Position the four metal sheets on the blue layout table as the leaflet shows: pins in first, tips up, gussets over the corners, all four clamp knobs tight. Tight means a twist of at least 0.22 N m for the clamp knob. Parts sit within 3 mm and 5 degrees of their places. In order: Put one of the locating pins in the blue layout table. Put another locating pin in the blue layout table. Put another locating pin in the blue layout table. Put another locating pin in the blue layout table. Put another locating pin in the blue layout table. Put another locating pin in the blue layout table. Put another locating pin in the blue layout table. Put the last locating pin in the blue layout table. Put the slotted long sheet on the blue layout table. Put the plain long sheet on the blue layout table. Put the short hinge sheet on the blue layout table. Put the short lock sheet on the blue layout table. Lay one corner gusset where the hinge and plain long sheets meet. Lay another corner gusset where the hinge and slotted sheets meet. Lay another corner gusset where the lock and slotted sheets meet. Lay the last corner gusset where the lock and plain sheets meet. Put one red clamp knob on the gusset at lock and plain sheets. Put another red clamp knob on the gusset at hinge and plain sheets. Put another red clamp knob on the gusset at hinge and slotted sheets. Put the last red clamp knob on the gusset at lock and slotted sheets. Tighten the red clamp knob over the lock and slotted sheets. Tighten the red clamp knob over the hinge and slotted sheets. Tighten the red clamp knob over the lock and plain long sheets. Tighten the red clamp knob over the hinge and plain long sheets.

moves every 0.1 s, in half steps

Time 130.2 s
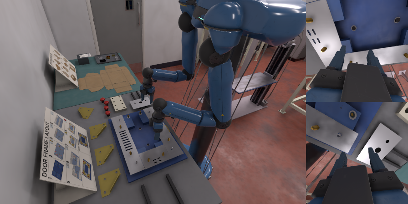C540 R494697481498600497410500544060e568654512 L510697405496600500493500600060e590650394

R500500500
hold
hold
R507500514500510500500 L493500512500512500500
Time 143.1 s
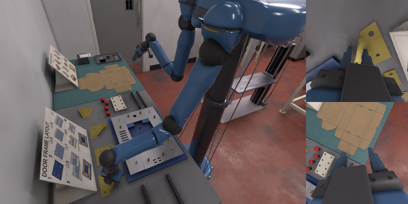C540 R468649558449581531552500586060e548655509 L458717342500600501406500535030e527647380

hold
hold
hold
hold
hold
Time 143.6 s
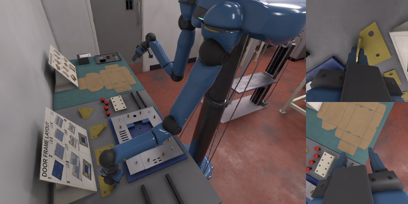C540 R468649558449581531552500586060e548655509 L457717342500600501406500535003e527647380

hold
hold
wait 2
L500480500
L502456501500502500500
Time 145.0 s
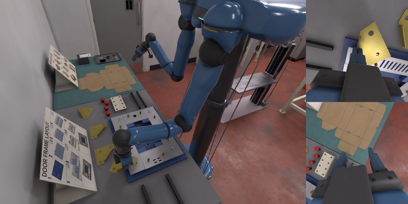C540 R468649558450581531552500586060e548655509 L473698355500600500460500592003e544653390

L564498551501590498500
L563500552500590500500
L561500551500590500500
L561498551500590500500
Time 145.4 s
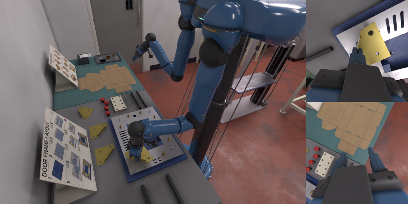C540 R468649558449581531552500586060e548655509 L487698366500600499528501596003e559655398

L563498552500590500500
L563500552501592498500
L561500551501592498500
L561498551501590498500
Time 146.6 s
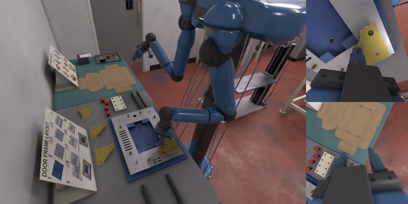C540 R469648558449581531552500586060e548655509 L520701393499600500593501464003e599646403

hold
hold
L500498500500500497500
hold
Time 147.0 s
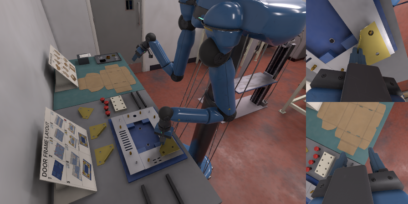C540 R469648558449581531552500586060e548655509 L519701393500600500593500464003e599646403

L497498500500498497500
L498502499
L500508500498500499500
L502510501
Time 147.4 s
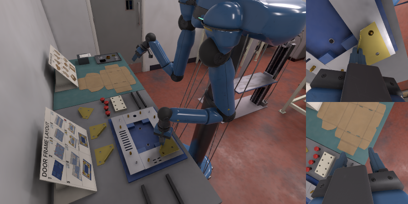C540 R468649558449581531552500586060e548655509 L519702393501600499594499465003e598647402

L500508500
L500508500
L500510500
L501510498
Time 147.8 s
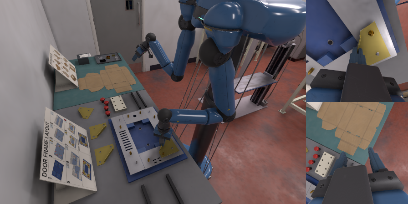C540 R468649558449581531552500586060e548655509 L519705393501600499594499465003e598647402

L501508498
L500508500
L502508501
hold
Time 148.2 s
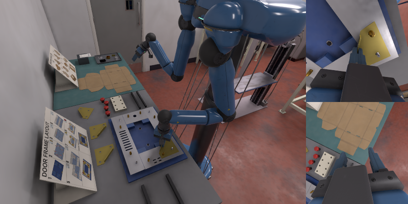C540 R469648558449581531552500586060e548655509 L519706393501600499594499465003e598646402

L500502500
hold
hold
L500502500500500500528
L500500500
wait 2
L500498500
L500494500
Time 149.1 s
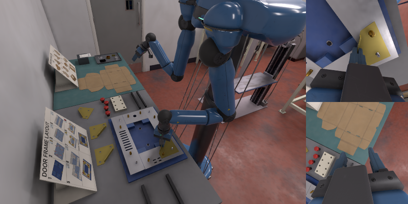C540 R468649558449581531552500586060e548655509 L519706393501600499594499465003e598646402

L498480499
L494464495501494498500
L474450481507472498500
L451442465513450497500
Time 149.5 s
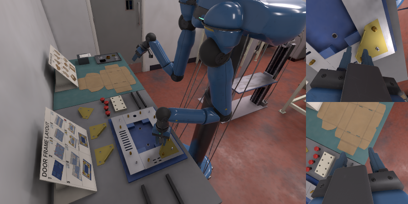C540 R469648559449581531552500586060e548655509 L515697390501600503598499479031e594648404

L427440450516432500500
L412444443518420507500
L411446439518416513500
L416446435517416517500
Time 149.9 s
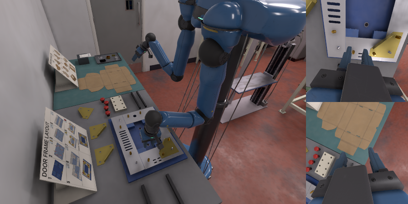C540 R468649558450581531552500586060e548655509 L496685377489598515592505539031e572654404

L427444434517416517500
L440442437520416514500
L452444436519416511500
L462446437518416510500
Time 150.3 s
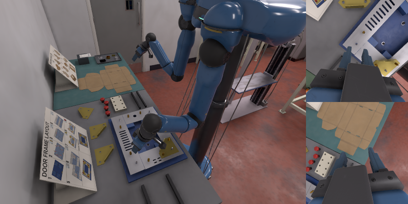C540 R469648558449581531552500586060e548655509 L484672363469594515548502587031e559655398

L473444433513416513500
L482444431507416516500
L496444429502414520500
L506444430498414522500
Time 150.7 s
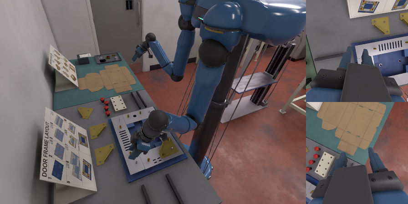C540 R468649558449581531552500586060e548655509 L481660347453588493485500599031e556655395

L511446434495422519500
L511452439493430515500
L507466454493446512500
L504478470494464508500
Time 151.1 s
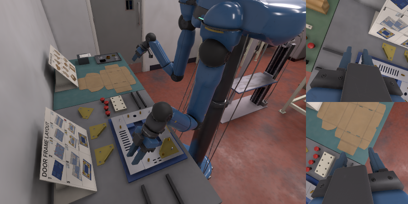C540 R468649559449581531552500586060e548655509 L483651335453582466441500581031e556655395

L503488484497482503500
hold
hold
L502500501
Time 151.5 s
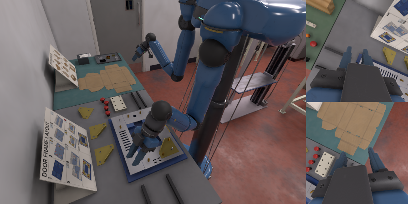C540 R468648558449581531552500586060e548655509 L484650334454581463437500578031e556655395

hold
hold
B500500502
B500499509
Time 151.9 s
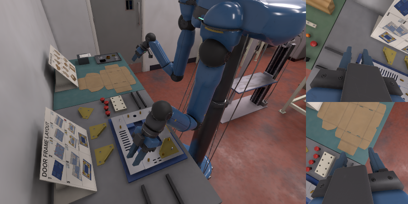C540 R468649558449581530551500586060e548655508 L484650334455581463437500578031e556655395

B500497520
B500495530
B500494539
B499494548
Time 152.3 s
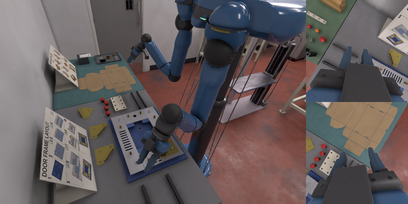C540 R457649548446581525542500591060e543655508 L497650327459581459429500571031e561655395

B499493557
B500491564
B500490569
B500490573
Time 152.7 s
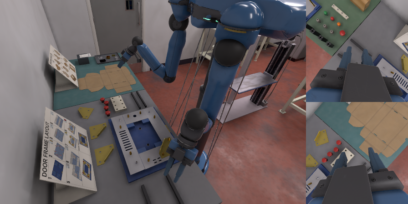C540 R441648526442581514523500597060e533655504 L524650318468581451416500555031e572655397

B500489576
B500489577
B500489578
B500489576
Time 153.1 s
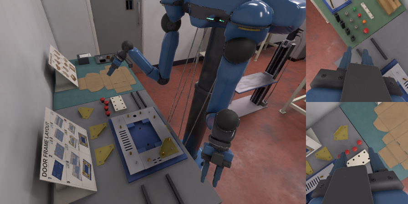C540 R426649497441581499499500600060e521655497 L557650314480581445406500533031e585655402

B500490573
B500491569
B500491564
B500492557
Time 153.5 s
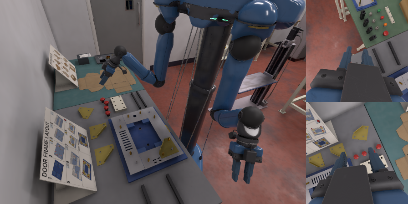C540 R420648469442581487478500598060e513655489 L586650317492581442401500513031e595655410

B500493549
B499494541
B499496531
B500498521
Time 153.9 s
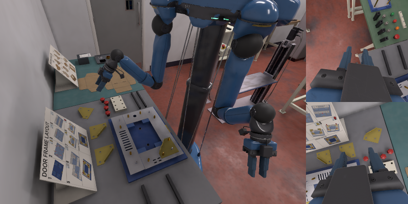C540 R419649453444581481467500594060e509655483 L601649322499581442400500502031e601655416

B500499510
hold
hold
hold
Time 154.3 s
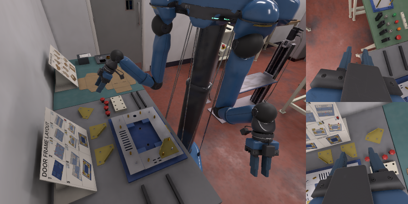C540 R419649452444581480466500594060e508655482 L603650322500581442400500501031e602655416

R501502498500500500470
R504510485501494496500
R510522466504488493500
R517538442506482487500
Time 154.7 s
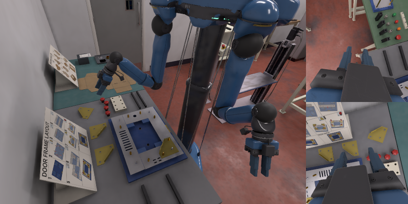C540 R421652447449583479461499592055e508655482 L603650322500581442400500501031e601655416

R524556421508474481500
R528566407509468479500
R531570401512466479500
R532570399515464479500
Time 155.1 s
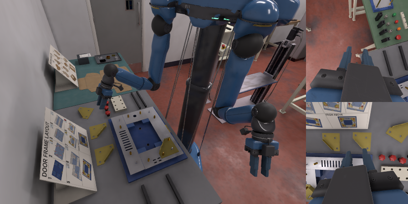C540 R427667426468592477440499580030e504654478 L603650322500581442400500501031e601655416

R532570399515464479500
R531570401517466480500
R531570401518466481500
R531570401520464483500
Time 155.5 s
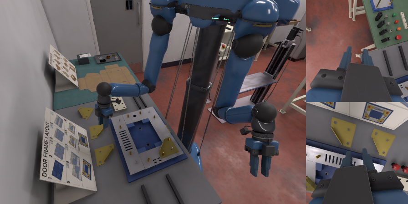C540 R434683404488598485421500561030e496652467 L603650322500581442400500501031e601655416

R528568404520464485500
R525568414519468487500
R522566427516474490500
R515564447511482493500
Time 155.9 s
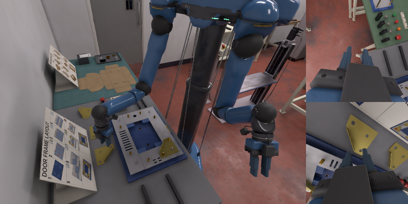C540 R440699386499600498409500542030e489646452 L603650322500581442400500501031e601655416

R508560468505488497500
R504552485501494498500
R501540496500498500500
R500522500
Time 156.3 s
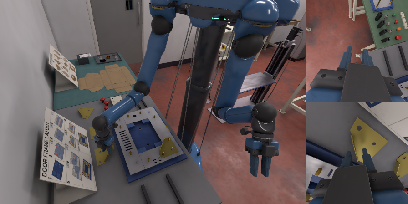C540 R441709383500600500407500538030e487643447 L603650322500581442400500501031e601655416

hold
hold
R500500500
R500502500
R501514498
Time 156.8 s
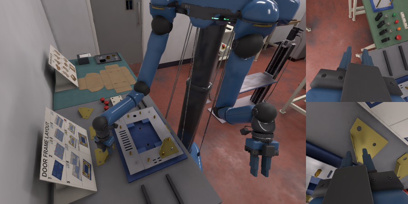C540 R441710383500600500407500538030e487643447 L603650322500581442400500501031e601655416

R504528495500498500500
R505532494
R505530494500498500500
R504518495
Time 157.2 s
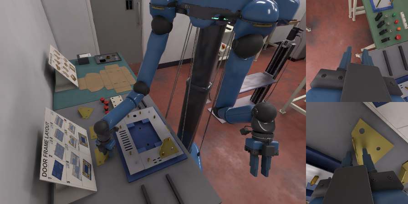C540 R442717381500600500407500536030e487642446 L603650322500581442400500501031e601655416

hold
hold
R500500503500500500470
hold
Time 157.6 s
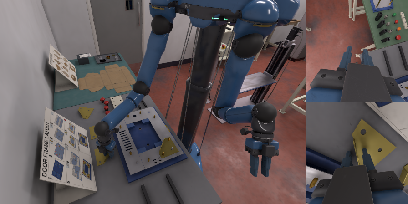C540 R442717381500600500407500536030e487642445 L603650322500581442400500501031e601655416

hold
hold
hold
R500498500
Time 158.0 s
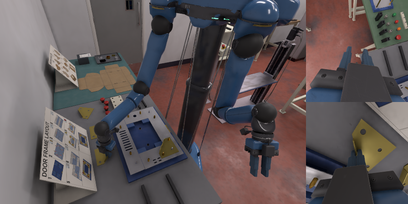C540 R442717381500600500407500536003e487642445 L603650322500581442400500501031e601655416

hold
hold
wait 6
R500480500
R501458498
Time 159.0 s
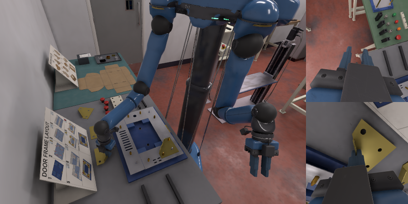C540 R442714381500600500407500536002e487642446 L603650322500581442400500501031e601655416

R507434501500494500500
R517418501500484500500
R534430500500468500500
R554454498500450500500
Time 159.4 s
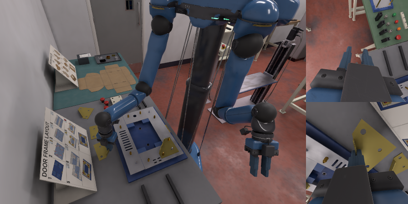C540 R447700381500600500402500519002e490644448 L603650322500581442400500501031e601655416

R571476496500432500500
R582490498502420501500
R588498498500416500500
R588498498500414500500
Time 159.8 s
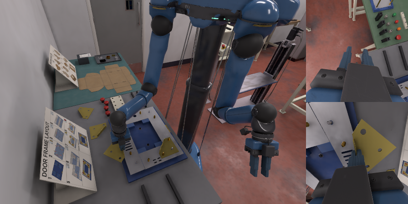C540 R466698381500600500409500458002e498648452 L603650322500581442400500501031e601655416

R588498498500414500500
R588498498500416500500
R578500497500424500500
R564504498500436500500
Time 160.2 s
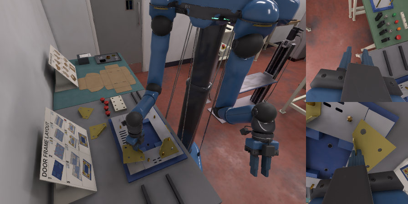C540 R484698380500600500450500413002e505650456 L603650322500581442400500501031e601655416

R545508499498458499500
R527510499498476499500
R510506501500488500500
hold
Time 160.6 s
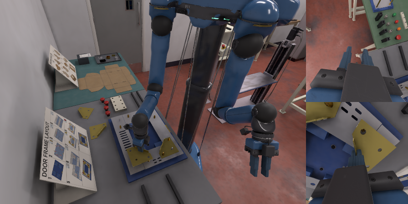C540 R489700380500600500466500406002e507651457 L603650322500581442400500501031e601655416

hold
hold
R500496497497502500500
R501498496497504500500
R501502498
